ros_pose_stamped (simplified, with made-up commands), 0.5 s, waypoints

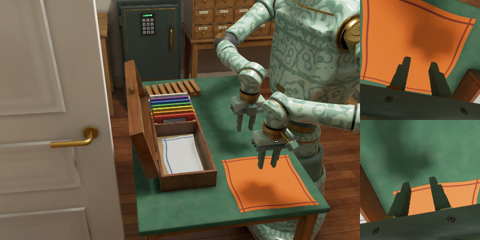R 371 122 920, 1 0 -100, -99 17 -1, 33. L 405 327 921, 1 -1 -100, 99 -15 1, 33. Base. Camera 965 1039 1657, -29 -78 -55, -94 35 0
right_pose: {position: {x: 0.3710, y: 0.1224, z: 0.9201}, orientation: {x: -0.644, y: 0.765, z: -0.005, w: 0.005}}
right_gripper: {position: 0.0332}
left_pose: {position: {x: 0.4045, y: 0.3273, z: 0.9206}, orientation: {x: 0.759, y: 0.651, z: 0.003, w: 0.007}}
left_gripper: {position: 0.0332}
base: {forward: 0.0000, left: 0.0000, turn_left: 0.000}

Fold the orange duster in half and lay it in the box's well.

right_pose: {position: {x: 0.3371, y: 0.1446, z: 0.8842}, orientation: {x: -0.646, y: 0.763, z: 0.001, w: 0.000}}
left_pose: {position: {x: 0.3694, y: 0.3502, z: 0.8845}, orientation: {x: 0.757, y: 0.654, z: -0.003, w: 0.002}}
base: {forward: -0.0001, left: 0.0000, turn_left: 0.000}
